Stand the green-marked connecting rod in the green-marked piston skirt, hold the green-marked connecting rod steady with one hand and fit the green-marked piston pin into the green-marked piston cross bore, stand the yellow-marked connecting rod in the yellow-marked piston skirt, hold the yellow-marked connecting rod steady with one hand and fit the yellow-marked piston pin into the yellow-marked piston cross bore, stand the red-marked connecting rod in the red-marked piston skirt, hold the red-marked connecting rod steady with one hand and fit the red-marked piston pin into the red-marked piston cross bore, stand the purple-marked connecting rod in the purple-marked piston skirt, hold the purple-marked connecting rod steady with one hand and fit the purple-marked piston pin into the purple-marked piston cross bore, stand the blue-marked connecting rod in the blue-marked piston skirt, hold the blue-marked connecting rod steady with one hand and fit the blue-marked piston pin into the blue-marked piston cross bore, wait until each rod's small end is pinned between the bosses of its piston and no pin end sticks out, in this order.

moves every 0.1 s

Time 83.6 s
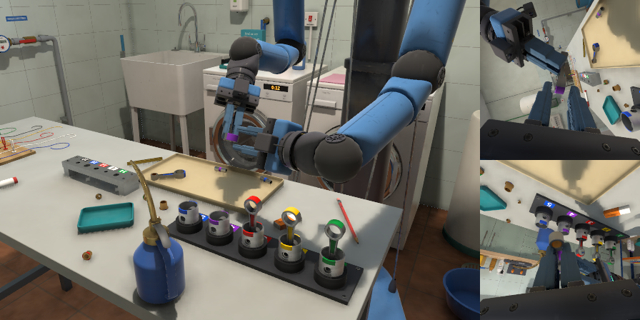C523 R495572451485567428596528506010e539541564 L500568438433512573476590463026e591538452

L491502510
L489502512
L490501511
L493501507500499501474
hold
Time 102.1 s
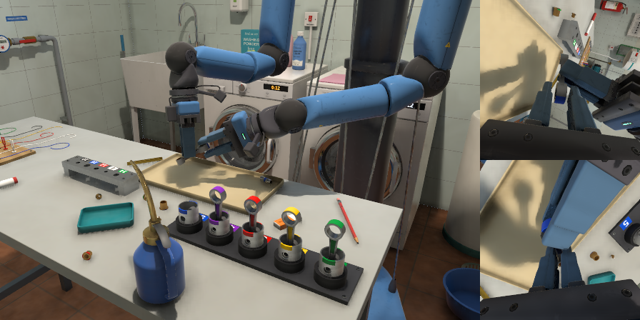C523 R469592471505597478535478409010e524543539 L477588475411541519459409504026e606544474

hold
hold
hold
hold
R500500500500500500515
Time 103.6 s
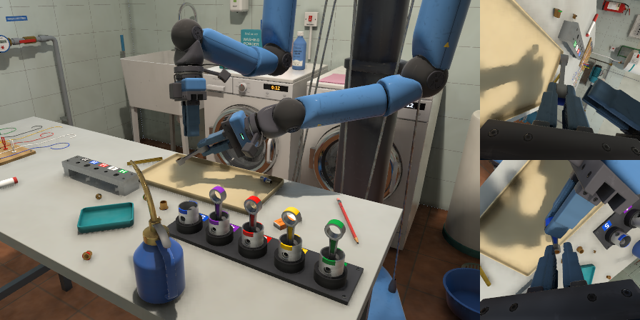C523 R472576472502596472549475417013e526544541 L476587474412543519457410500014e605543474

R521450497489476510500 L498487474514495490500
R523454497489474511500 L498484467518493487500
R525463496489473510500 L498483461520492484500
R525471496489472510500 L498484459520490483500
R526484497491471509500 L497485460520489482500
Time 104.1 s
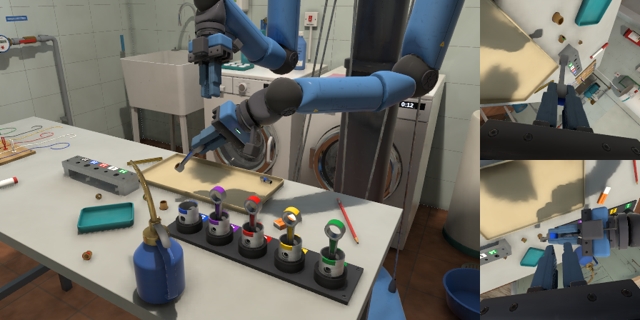C523 R485553470502588452587475457013e532544546 L475579455421557524438430465014e596542469

R527497498495470507500 L497487461519488481500
R527511499499470506500 L498489461517486481500
R526522501502470505500 L498491461517485481500
R526533502504469503500 L498493462516484481500
R525540502506469501500 L499494464514484481500
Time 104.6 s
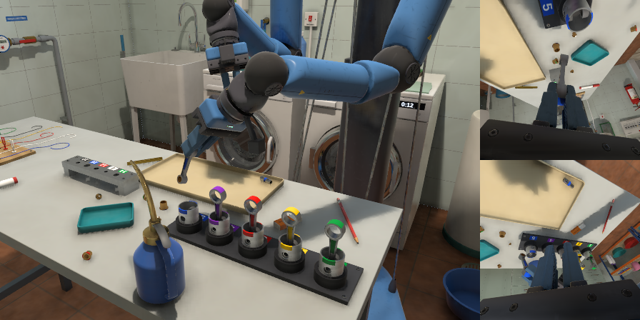C523 R499561470520588458598484513013e535543550 L474574434438573528435472430014e580536457

R524546503506469499500 L499498469512485483500
R522550503506470498500 L499502473510487486500
R520549504506473497500 L500505481507491490500
R518543504506477497500 L500507488504494494500
R513531503504483498500 L500508495502497497500
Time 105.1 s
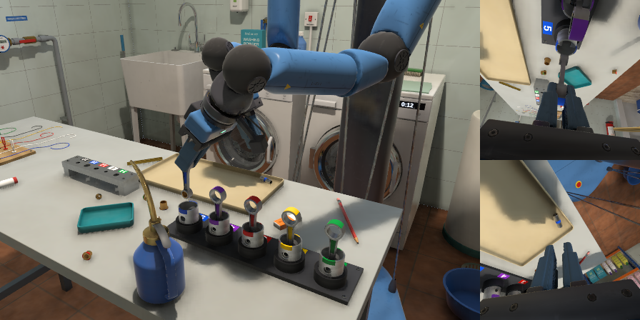C523 R511587472540590485577476559013e531544547 L474576421450582530448499415014e570529447

R508519502502489499500 L501507499
R503509501501494500500
L500500501
hold
hold
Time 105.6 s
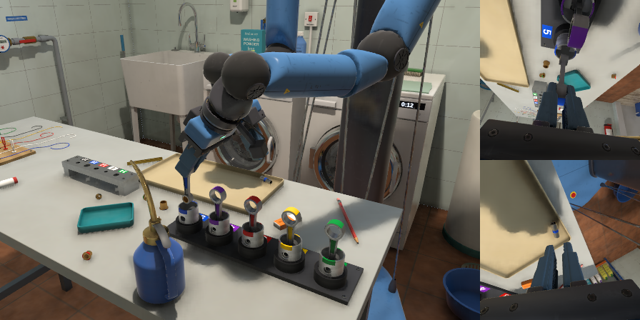C523 R513593472542590491570474567013e530544546 L474577421451582530449500414014e570529447

R504507500500501500486 L500501500
R507514499 L500503500
R510520498 L500505500
R512524498 L501507500
R511520498 L501509500499500500500
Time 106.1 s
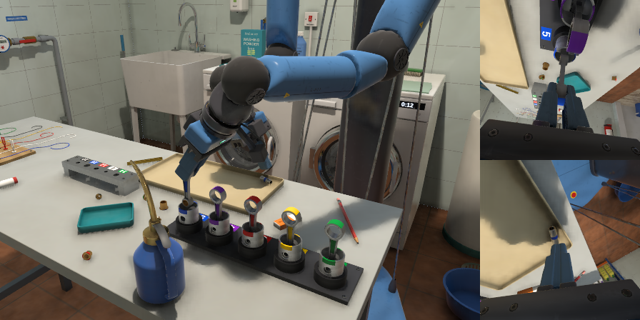C523 R517601472542590491570474566000e531544547 L474580420451582530448500414014e570529447

R508513498 L500511499
R504509499 L500512500
R500506500 L500510500
R496503497 L500508500
R494503495 L500506500
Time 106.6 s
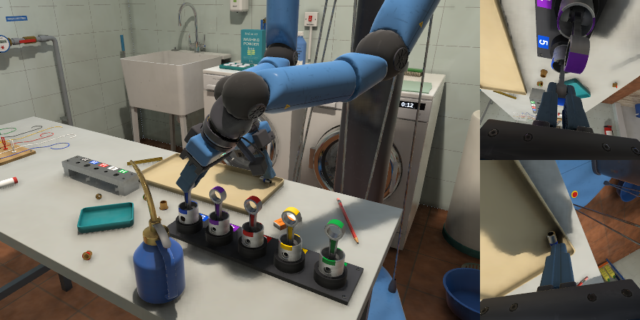C523 R519606470542590491570474566000e530544547 L474586420451582529448499414014e569528447

R492503493
R492503493
R492504493
R493503494
R496497497
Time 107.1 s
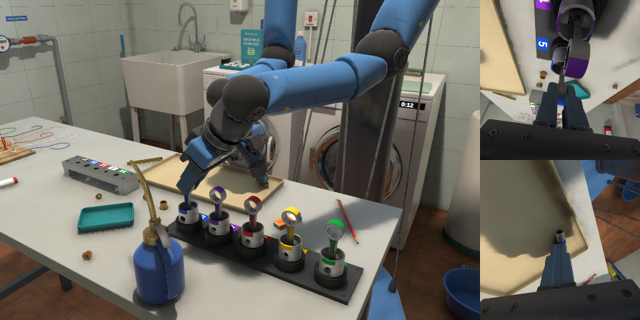C523 R515607466542590491570474566000e528544542 L474587420451582529449499414014e569528447

R498490500499500501517
R495489507495500506500
R492492515491500510500
R492493519489500512500
R492493518489500512500
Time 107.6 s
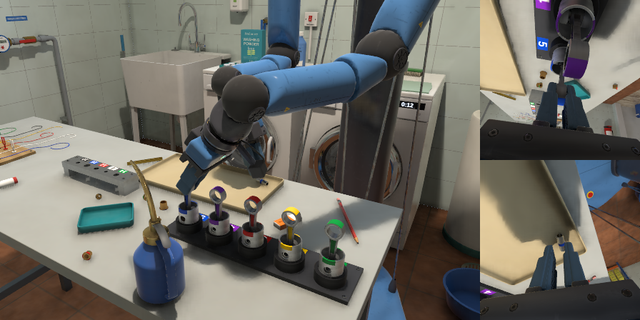C523 R511602471530593480572491568017e534543552 L474587420451582529448499414014e569528447

R495496511493500507500
hold
hold
R500500499500500500500
hold
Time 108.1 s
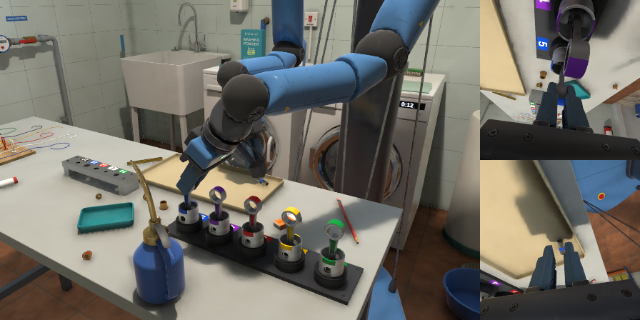C523 R510601474524594475573500569017e537542557 L474587420451582529449499414014e569528447

R501502500500500500503
R503508499500499500500
R504513497
R504516495
R503514496
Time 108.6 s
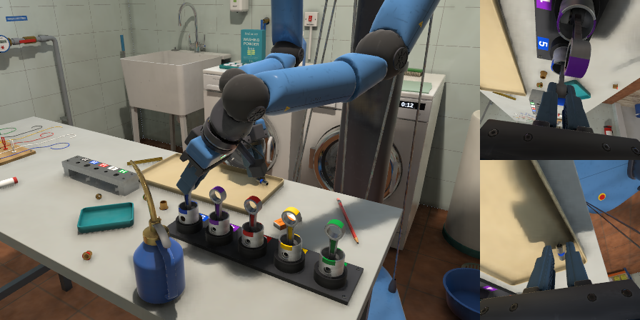C523 R511606473524594475572500569020e536542557 L474587420451582529449499414014e569528447

R502509497
R501504499500500501480
R501501500
hold
hold
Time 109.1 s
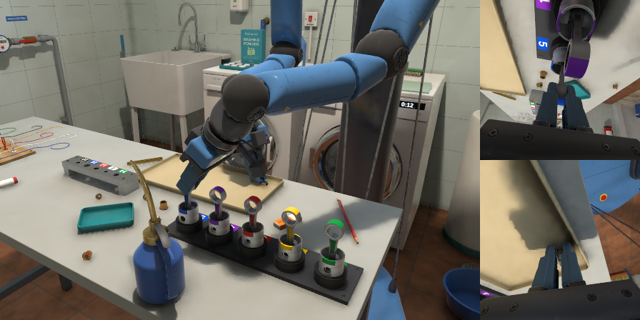C523 R512609472524594475572500569011e536542556 L474587420451582529449499414014e569528447

hold
hold
R500497500
R499493500
R497488497500503499500
R494483491500509499500
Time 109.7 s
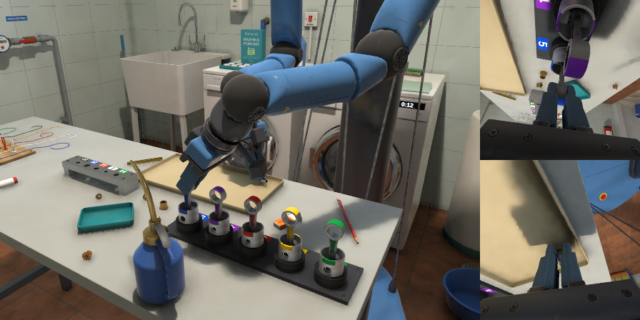C523 R511606471524594474573500568011e536543556 L474587420451582529449499414014e569528447

R489482485502516499500
R484483479502523498500
R480486474502528497500
R478490471502531496500
R477493470501532496500
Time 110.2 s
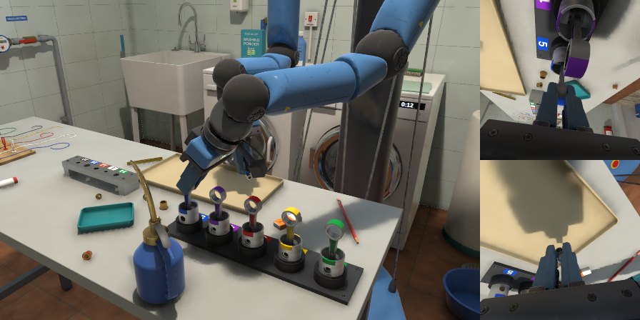C523 R502598459515594469596494529011e531544548 L474587420451582529449499414014e569528447

R477495470500532496500
R477499471499532495500
R478503471498532494500
R478505471498531495500
R479506472498527495500
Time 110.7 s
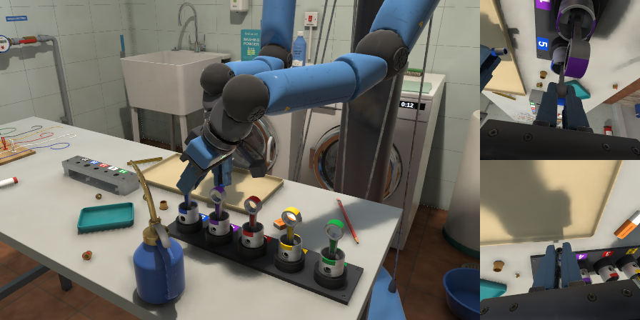C523 R490598443503593462594484469011e525543536 L474587420451582529449499414014e569528447

R482506475498520496500
R485506480498513498500
R490505485499507499500
R495503491
R498501496
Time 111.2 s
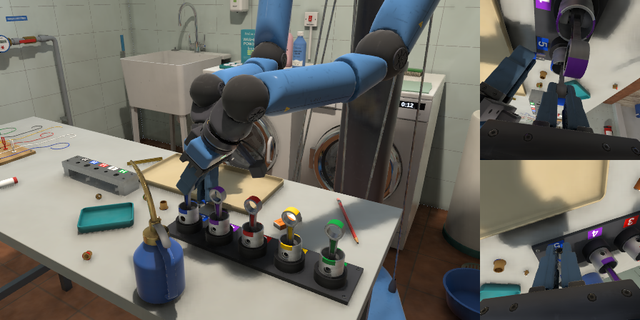C523 R482602433499592460584479449011e520542527 L474587420451582529449499414014e569528447

R499500499
R500500500
hold
hold
R498500497 L501500501501500500500
R497500495500499500500
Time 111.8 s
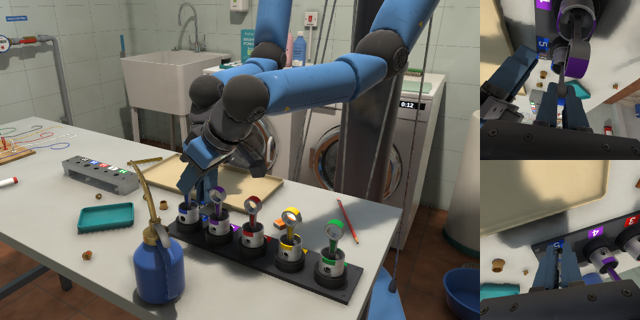C523 R482602432499592460584479449011e520541526 L474587420451582529449500414014e569528447

R497500495498499497500 L500500500501500499500
R498500496497500494500
R498499497495500493500
R498499497494500492500 L501499501
R497500496495501491500
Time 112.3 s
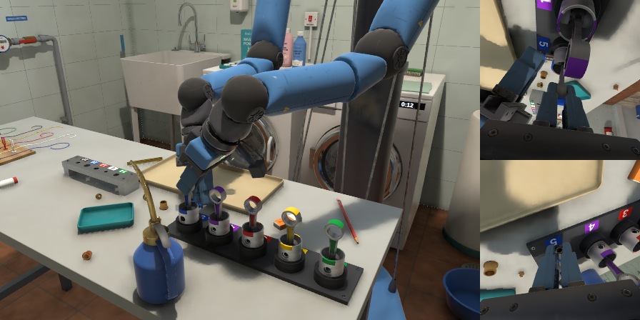C523 R481602430509588454581467452011e517541524 L474587420451582530449501414014e569528446

R497500494495501492500
R498500495495500492500
R498499496495500492500
R497499496495500492500
R497499495495500493500
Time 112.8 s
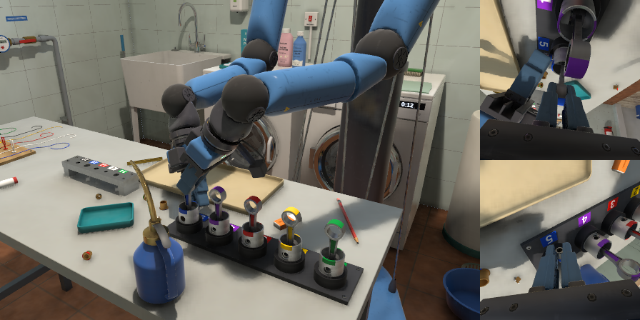C523 R479602427522581446574450455011e513540522 L474587420451582530449501414014e569528446

R498499497497500496500
hold
hold
R500500500500500500500
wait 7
R500500500500500500515
R500500500500500500507
hold
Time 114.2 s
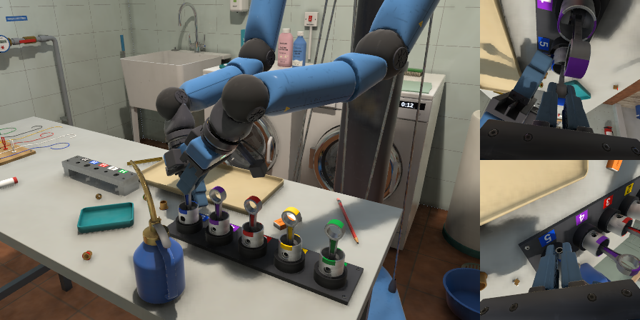C523 R479602427526579445572446457011e512539521 L474587420451582530449501414014e569528447

hold
hold
hold
hold
R504499507
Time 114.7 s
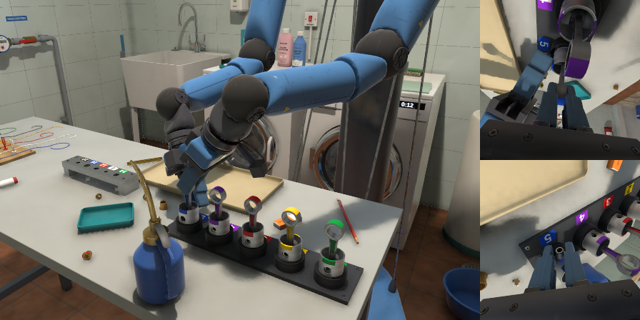C523 R479602427526579444572446457018e512539521 L474587420451582530449501414014e569528446

R511499517499500501500
R514500515
R514499502
R509498494 L500500500
R502499494 L499500499
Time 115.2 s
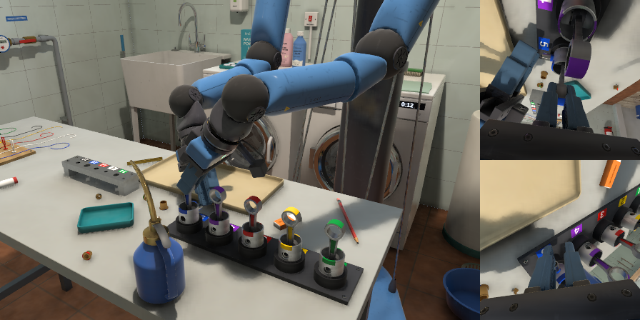C523 R485602430525579444573446457018e517541527 L474587420452582530448501414014e569528446

R498499494
R496499493 L499500499
R495499492
R494498491 L500500500
R495499491500501500500 L500500500501500500500
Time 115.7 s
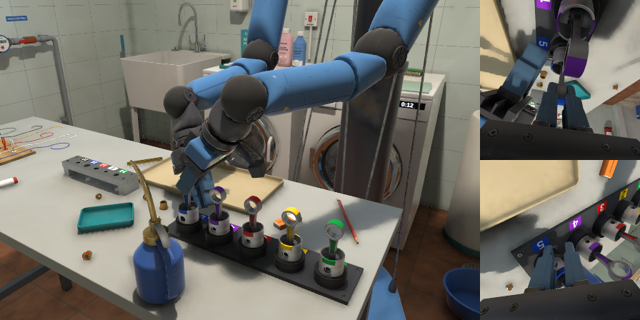C523 R483601426526579444572446457018e514540523 L474587420452582530449501414014e568528446

R495498491
R496499494
R497499497
R498499498
hold
hold
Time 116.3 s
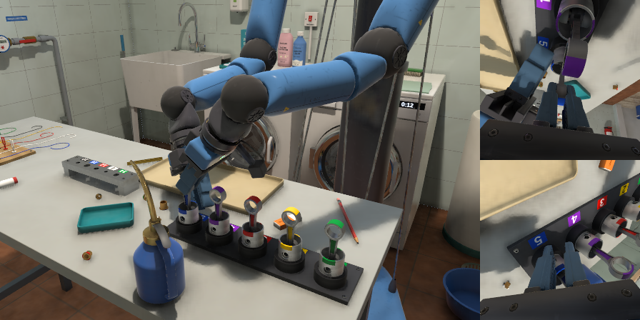C523 R482601424525579444572446456018e512539521 L474586420451582530449501414014e568527446

R500499501 L500500501500500500500
R504498507 L500500501499500501515
R505498508 L500500500498500501512
R503500505
hold
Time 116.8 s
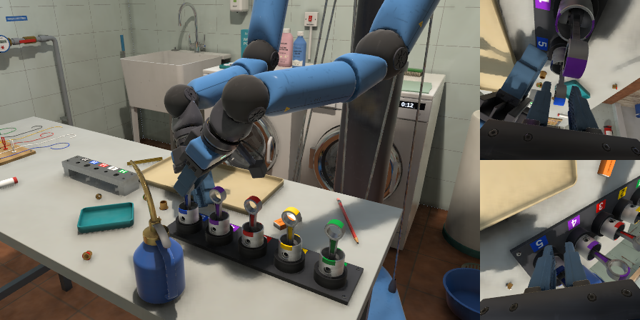C523 R483600427525579444572446457018e514540523 L474587420451582529449499414027e569528447

R500500500500500500527
R501499502 L500496500
R502497506 L501491499500500500519
R504494513 L504482499
R505490521 L507473500
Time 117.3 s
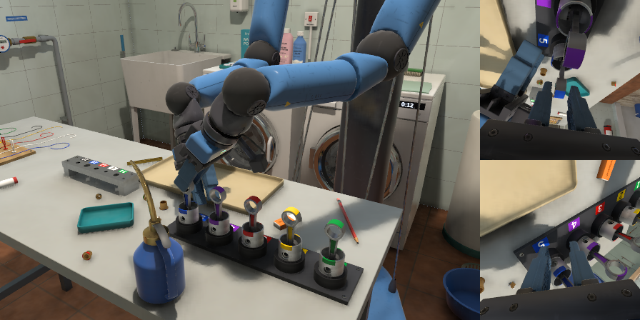C523 R484599429525579444572446456037e516541526 L475582420451582529449499414026e570529447

R506485529 L512467502
R506481536 L519463505
R505480536 L525463507
R503482532 L529467510
R502486524 L525475510
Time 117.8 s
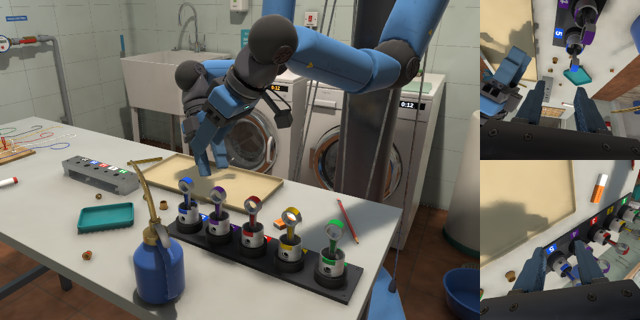C523 R486590447524579444572446456045e525544540 L486563423451582528449499414045e578534451

R502491516 L517484507
R501496509 L509492503
L503497501
hold
hold
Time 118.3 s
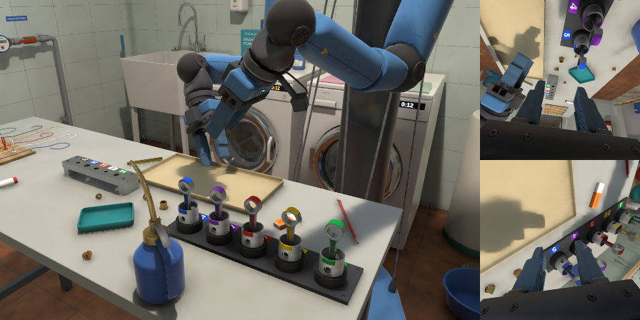C523 R487587452525579444572446457045e528544542 L491559424451582529449499414045e581535452

R500499500
hold
hold
hold
hold
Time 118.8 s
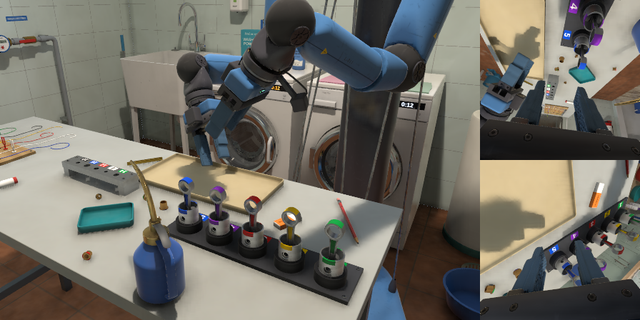C523 R487587452525579444572446457045e528544542 L491559425451582529448499414045e581535452

hold
hold
hold
hold
hold
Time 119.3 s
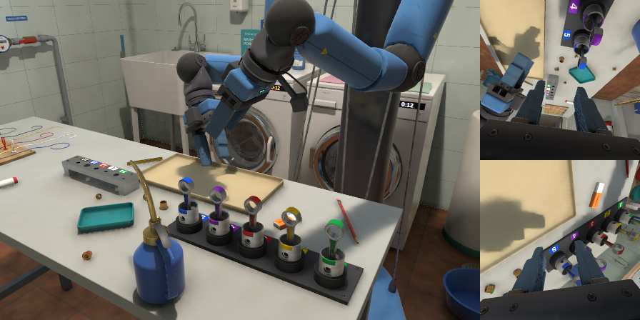C523 R487587452525579444572446457045e528544542 L491559425451582529448499414045e581535452

done
